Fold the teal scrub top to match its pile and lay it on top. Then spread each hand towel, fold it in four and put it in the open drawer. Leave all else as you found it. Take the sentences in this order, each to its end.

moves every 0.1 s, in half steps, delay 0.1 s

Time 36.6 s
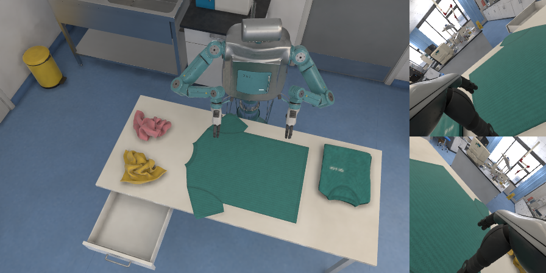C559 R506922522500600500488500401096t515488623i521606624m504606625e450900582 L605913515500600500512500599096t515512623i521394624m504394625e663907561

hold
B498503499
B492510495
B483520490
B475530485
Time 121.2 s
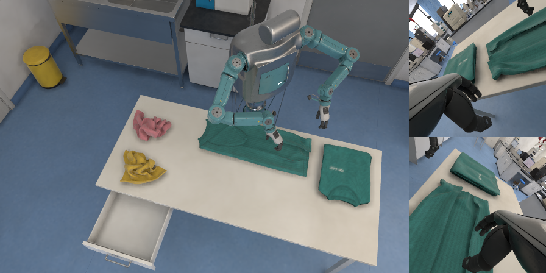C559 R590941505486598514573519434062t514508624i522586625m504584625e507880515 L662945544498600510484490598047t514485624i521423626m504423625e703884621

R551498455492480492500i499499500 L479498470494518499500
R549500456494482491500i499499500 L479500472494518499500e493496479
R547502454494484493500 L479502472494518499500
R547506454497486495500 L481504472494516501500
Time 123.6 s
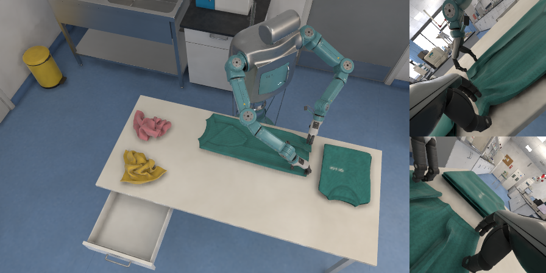C559 R625957470500600500596500472061t515509624i521585626m504584625e547889517 L647957523498600494528507596046t515484624i521423626m504423625e694890607

R500512500 L498510500
R500510500 L500510500
R500508500 L500508500
R500506500 L500506500
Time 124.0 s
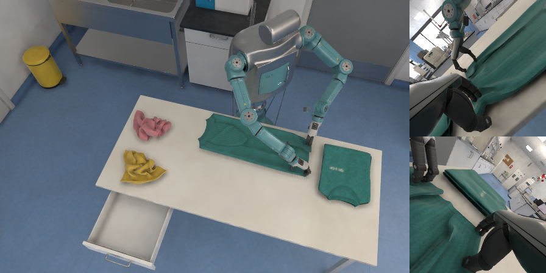C559 R625959470500600500596500472061t515509624i521585626m504584625e549890518 L646959523498600493528507596046t515484624i521423626m504423625e694892607

R500506500 L500504500
Rm500501500 L500504500
R500504500t501501501
hold
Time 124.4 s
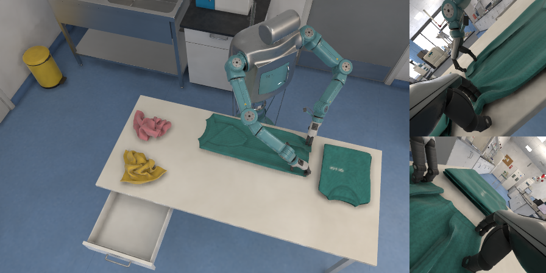C559 R625960470500600500596500472061t515509624i521584626m504584625e549891519 L647960523498600493528507596046t515484624i521423626m504423625e693892607

Lm501500500
hold
Rt501501500m501501501
Rt500503500i500495500m500495501 L500500498t500495501i500506500m500505500
R498504500m500495500
R496504501t500504500i500495500m500495500 Lt500495500i500506500m500505500
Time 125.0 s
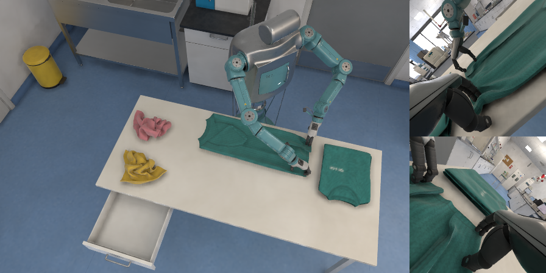C559 R625960470500600500596500472058t515510625i521582626m504582626e549891519 L646960523498600493528507596041t515482625i521426626m504425625e693892607

R494504501i500495500m500494500 L500502498t500495500i500507500m500505500
R495504503i500495500 Lt500495500i500507500m500505500
R494504501t500504500i500495500m500495500 L500500498t500495500i500507500m500505500
R494504501i500495500m500494500 L500500498t500495500i500507500m500505500
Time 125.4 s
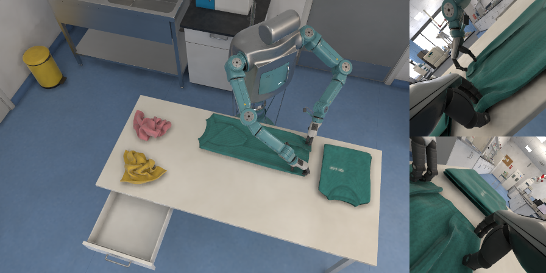C559 R625960470500600500596500472050t515512625i521578626m504577626e548891518 L646960523498600493528507596030t515477625i521432626m504431625e693892607

R494504501t500504500i500494500 Lt500494500i500508500m500505500
R494504501t500505500i500494500m500495500 L500502498t500495500i500508499m500505500
R494504501t500505500i500494500m500494500 Lt500495500i500508499m500505500
R494506501t500506500i500494500 L500502498t500494500i500508499m500505500
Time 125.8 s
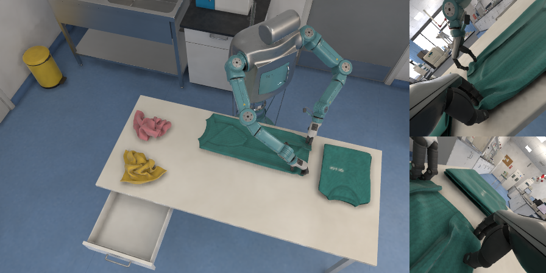C559 R624960471500600500596500472041t515515625i521572626m504571626e547891518 L646960522498600493528507596017t515470625i522440626m504437625e693892607

Rt500506500i500494500m500494500 Lt500494500m500505500
R495504503t500507500i500493500m500494500 L501502498t500494500i499507500m500505500
Rt500507500i500493500m500494500 L501502498t500493499i499506499m500506500
R494506501t500508499i500492499m500494499 Lt499492499i500506498m500506499
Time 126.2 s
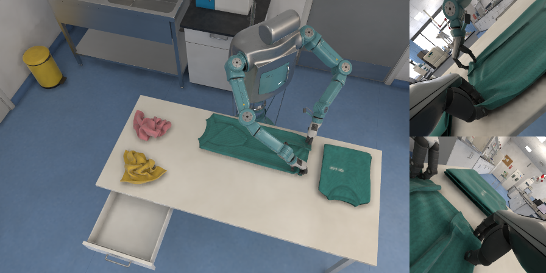C559 R623960471500600500596500472028t515521625i521565626m504563626e545891518 L646960522498600493528507596006t516465625i521447626m504443626e693892606

R494506501t500508499i500492499m500494500 L501502498t499493499i500506498m500506499
R494504501t500508499i500493499m500495500 Lt499496499i500502499m500507499
R494504501i500494500m500495500 L500502498
Rt500506500i500494500m500495500 Lt500488497i499505498m500503498
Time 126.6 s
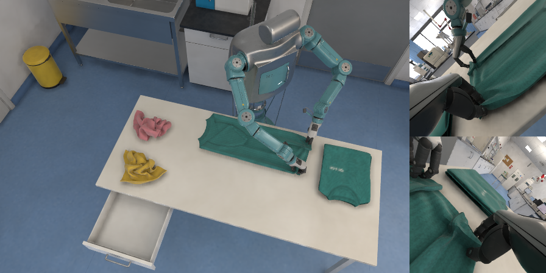C559 R622960471500600500596500472014t515528625i521558626m504556625e544891518 L646960522498600493528507596003t516465626i522448626m504447627e692892606

R496506501t500506500i500493500m500495500 Lt502475491i498513495m500507496
R494506501t500507500i500492499m500494500e493496496 Lt503463483i497521490m501511493
R492506502t500503499i500491498m500493499 Lt504461480i497524488m501513493e501494496
Rt500509498m500496498 Li497524487
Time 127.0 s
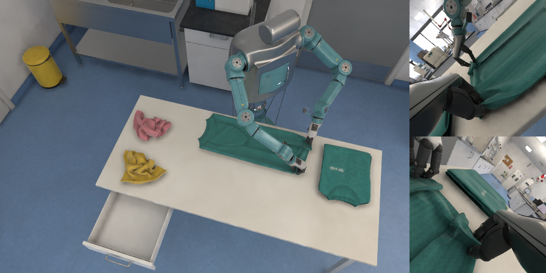C559 R622960471500600500596500472008t515529626i522553626m504552627e543890517 L646960522498600493528507596001t516463625i522448626m504447626e693892606

Rt501522494i498487495m501493496 Lt504461480
Rt503534487i497481491m501490494
Rt504540482i497476488m501487493
hold
Rt504539482
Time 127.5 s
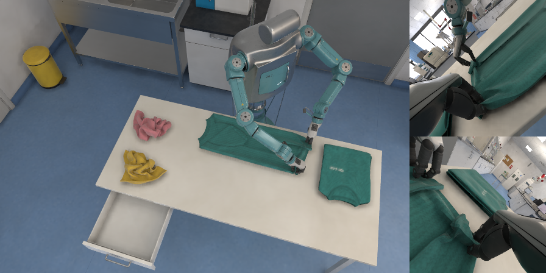C559 R621960472500600500596500472004t515531625i521549625m505550626e543890517 L646960522498600493528507596000t516463625i522448626m503447626e693891605

Rt504540482
R498504500i497476487m500487492 L501500498
R496494501499500496500 L500490500499500496500
R494480501498500492500 L496476501500500492500
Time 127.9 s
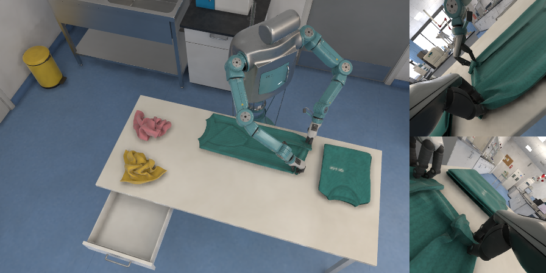C559 R621959472501600500596499472003t515531625i521550625m503550626e542890517 L646959522499600493528507596000t516463625i522448626m503447626e693891605

R494470501498500490500m503487493 L493466504500500492500
R493466504498500490500m503487493 L489462505502500491500
R493466504498500490500 L489462507502500491500
R491466504498500490500 L487460505500500492500
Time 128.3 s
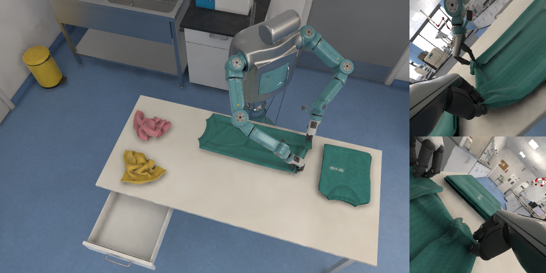C559 R620954472507600498596493472003t515532625i521550626m503550626e536889516 L645953523505600494528505596000t516463625i522448626m503448626e693889605

R489466505497500486500m501486492 L485462506500500490500
R489464507494500485500 L483460506499500488500
R487466505494500483500 L481458506499500488500
R485466506496500482500 L478456509499500488500
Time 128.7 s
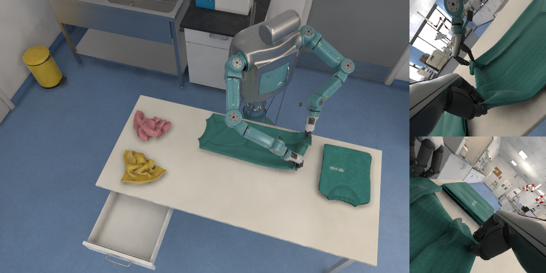C559 R618945473518598494594481472003t516532625i522550626m506551626e525888515 L641943524513599493528503596000t516463625i522448626m503448626e693886602

R481464506496500482500t504539482 L476456510499500488500e495478477
R481462508496500482500 L474456510497500488500e492476475
R479464509496500484500 L473454508497500488500
R479462507496500484500 L469452509499500488500
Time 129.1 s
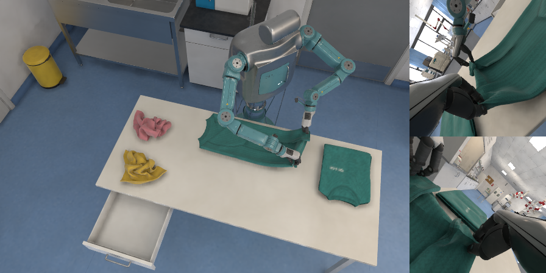C559 R614937475529595491591469473003t516532625i522550626m506551627e515888516 L636934526522597491529502596000t516463625i522448626m503448626e692881597

R477462507496498482500 L468452512499500488500
R475462508496498482500i496474486 L466450512499500488500
R474462510494500483500e453488511 L464448512499500488500
R476464510494500485500 L465450510500500490500
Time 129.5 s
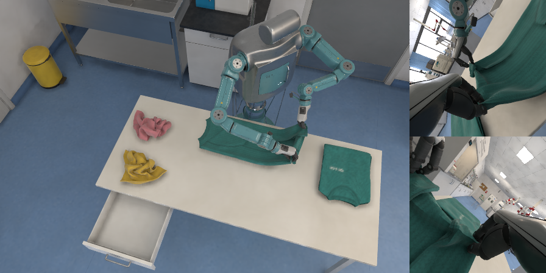C559 R610930476539591488587459474003t516533625i522550626m506551627e508887518 L630924528529595491529501596000t516463625i522448626m503448626e689878592

R485478506498500490500 L477470507501500494500
hold
L500500500
L502500500
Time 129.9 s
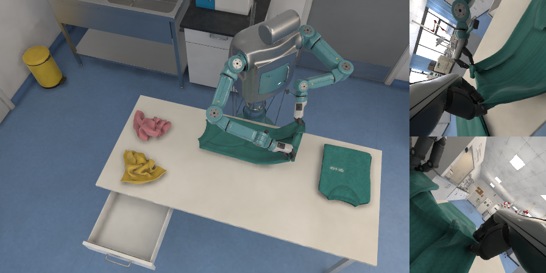C559 R608926477545589487585453475003t516533625i522550626m506551627e502885519 L627919529533594491529500596000t516463625i522448626m503448626e685875587

R500498500
hold
hold
hold
hold
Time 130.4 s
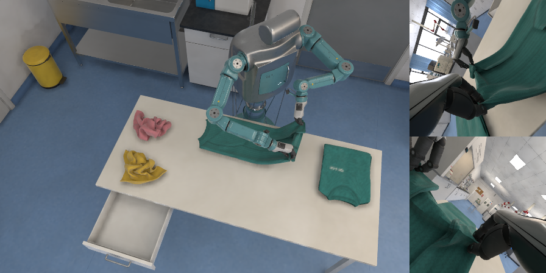C559 R608926477545589487585454475003t516533625i522550626m506551627e502885519 L627919529533594491529500596000t516463625i522448626m503448626e685875587

B499499500
B496496500
R498500500500500498500 B489490500
B482482500
B475475500
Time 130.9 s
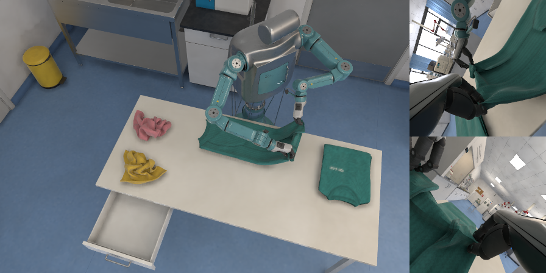C559 R606926477545588487585453475003t516533625i522550626m506551627e499885520 L625919530532594491529500596000t516463625i522448626m503448626e683875588

L496498501500500498500 B470469500
B465465500
B460461500
B457457500
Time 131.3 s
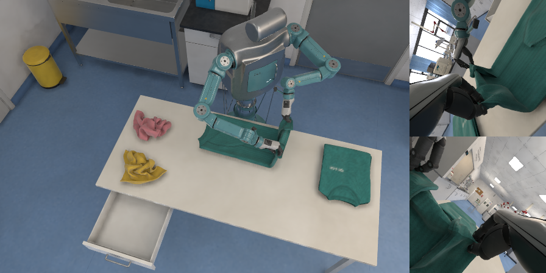C559 R585926483545588487585453475003t516533625i522551626m506551627e475885527 L604919536533594490529500596000t516463625i522448626m503448626e659874595

B454454500
B453452500
B452452500
B452453500
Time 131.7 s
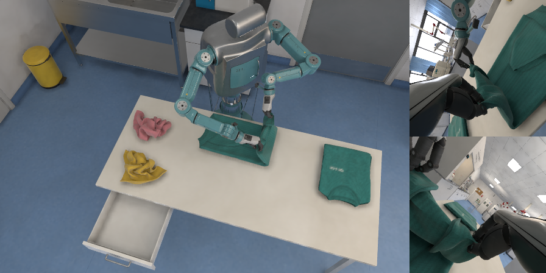C559 R557926492545588487585453475003t516533625i522550626m506551627e447885535 L576919544533594490529500596000t516463625i522448626m503448626e631874603

L500500500 B454454500
B457456500
B460459500
B464464500
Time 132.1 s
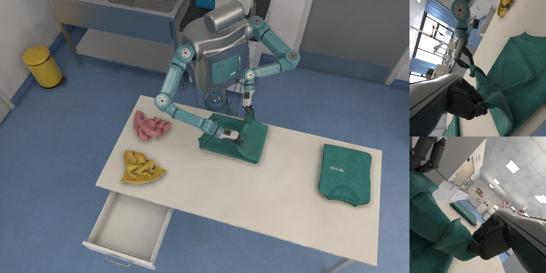C559 R533926499545588487585453475003t516533625i522550626m506551627e427885541 L552919551533594490529500596000t516463625i522448626m503448626e610874609

R502500501 B468469501
B474475501
B481480500
B487487499
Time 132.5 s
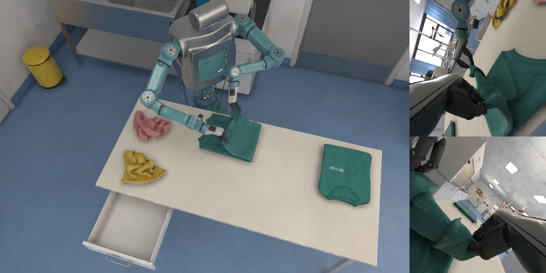C559 R512926505545588487585453475003t516533625i522550626m506551627e405885548 L531919558533594490529500596000t516463625i522448626m503448626e588874616

B494494500
hold
hold
hold
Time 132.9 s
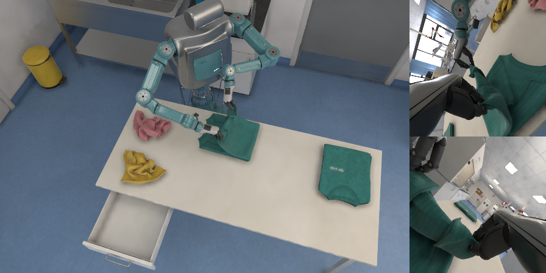C559 R509926506545588487585453475003t516533625i522551626m506551627e403885548 L528919559533594490529500596000t516463625i522448626m503448626e586874616

hold
hold
hold
R494512501499500496500 L485514506500500498500
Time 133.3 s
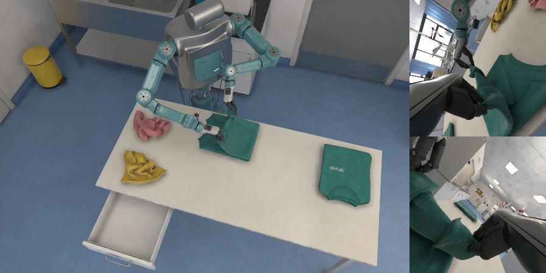C559 R509926506545588487585453475003t516533625i522551626m506551627e403885548 L528919558533594490529500596000t516463625i522448626m503448626e587874616

R486524503498500492500 L468528512499500494500
R482532504498500490500 L460536513498500492500
R484530504496502491500 L462536513498500492500
R487530505496500491500 L466534512496500493500
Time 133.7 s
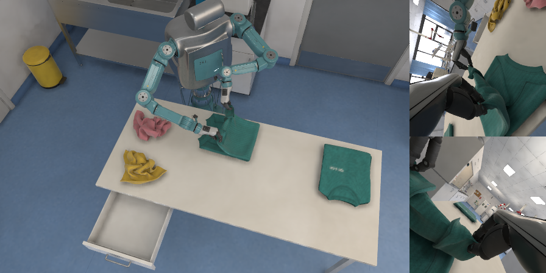C559 R507930507549586486582449476003t516533625i522551626m506551627e401888551 L523924560536593490529500596000t516463625i522448626m503448626e582878613

R489528505498500490500 L468534512496500493500
R489528505498500490500 L468534512498500492500
R489526505496500491500 L470534511499500494500
R489526505496500491500 L474532510499500494500
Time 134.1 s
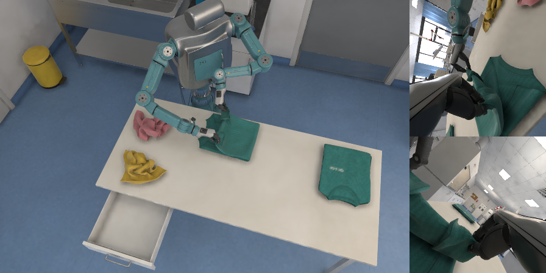C559 R505936507555582484579443476003t516533625i522551626m506551627e400897556 L516931563541590488528500596000t516463625i522448626m503448626e575883610

R489526505498500490500 L478532509499500494500
R488526503498500492500 L479532509499502494500e473512492
R488526503499500494500 L481530508499502496500
R491524504497502495500 L483530506499500496500
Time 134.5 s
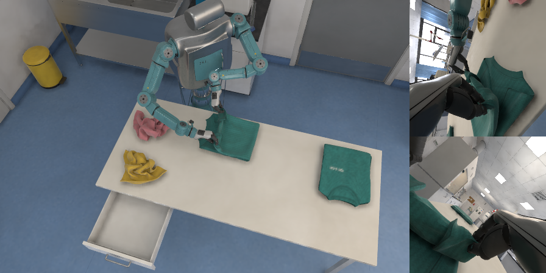C559 R503941508560578483575438478003t516533625i522551626m506551627e400906563 L511938564545588487529500596000t516463625i522448626m503448626e569886608

R493524504498500492500 L483530508499500496500
R492524502498500492500 L483530506497500497500
R492524502499500494500 L483530506499500496500
R493522504497500495500 L487530505
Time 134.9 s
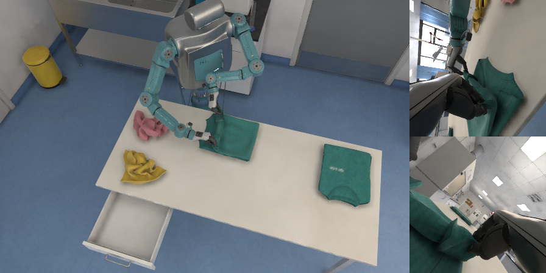C559 R501946509563575481572434478003t516533625i522551626m506551627e403913569 L508944566548587485529500596000t516463625i522448626m503448626e564890608

R493522504497500495500 L489528507500500498500
R493522504499500494500 L491528504497500497500e486530511
R495520503499500494500 L491526504e485532514
R496514501 L495516503500500498500e492520508
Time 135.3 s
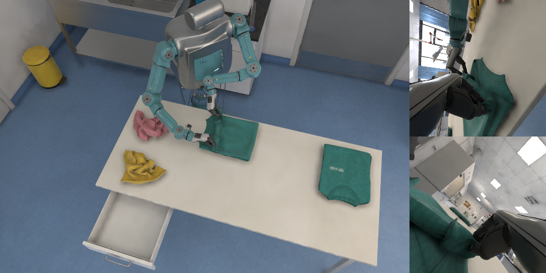C559 R499951509567572480569430480003t516533625i522551626m506551627e406918575 L505951567550585485529500596000t516463625i522448626m503448626e559897610

hold
L500502500
hold
hold
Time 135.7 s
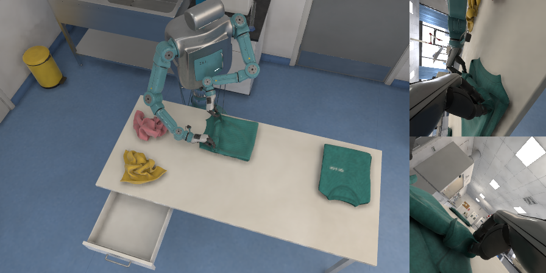C559 R499952509567571480568430480003t516533625i522551626m506551627e406919575 L505952567550585485529500596000t516463625i522448626m503448626e559897610

R500500500500500498500
hold
Rt502529488i497483492m499493495 Lt503471487i498515493m501504496
Rt500503498i499508500m498512499 Lt500499497i499491500m501487500
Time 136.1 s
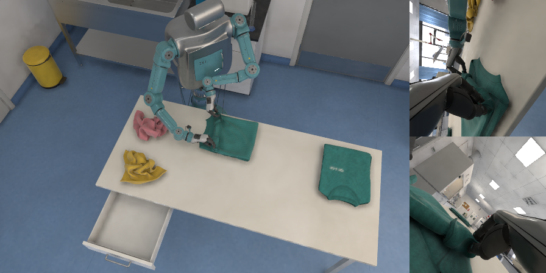C559 R499952509568571480568429480003t516533625i522551626m505552627e407919575 L505952567550585485529500596000t516463625i522448626m503447625e559897610

Rt499479500i500526501m498531501 Lt499524500i500470501m501474501
Rt499473500i499530500m499527500 Lt499531500i499473500m501472500
Rt499474499i498523498m500517498 Lt500528500i499477499
Rt500489499i499513498m500508497 Lt500512499i500491498m500491499
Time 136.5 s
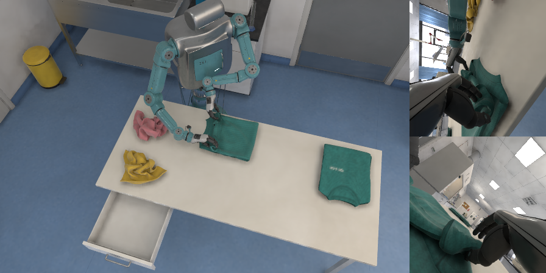C559 R499952509568571480568429480049t515514625i522577627m504579627e407919575 L505952567550585485529500596048t515484625i521422627m504421626e559897610

Rt500498500i499505499m500504499 Li500496499
Ri500502500
hold
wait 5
R492496502501500504500 L496496501501500504500
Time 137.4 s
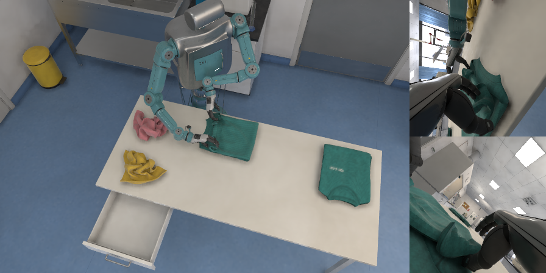C559 R499952509568570480568429480060t515509625i521584625m504584625e407919575 L505952567550585485529500596061t515491624i521416625m504416625e559897610

R485492506502500508500 L492490502502500508500
R483488506503500512500 L492488502504500509500
R485486506505500511500e464466479 L494486501504500509500
R490484502505500511500e467462475 L498484500503500512500
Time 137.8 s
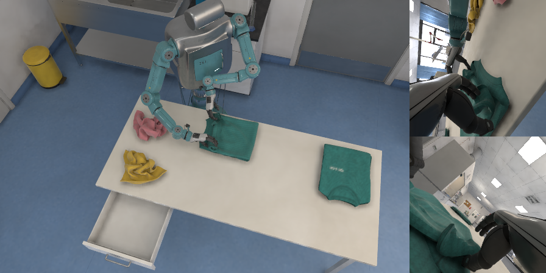C559 R496951510564574481571433479060t515509625i521584625m504584625e402916574 L504951568547587486529500596061t515491624i521416625m504416625e560897610

R496482501502500510500e473464473 L500484500503500512500
R502478501503500514500e477452462 L506482499503496514500
R506474501506500519500 L509476496502492516500
R512468497507500523500 L517472494502490518500
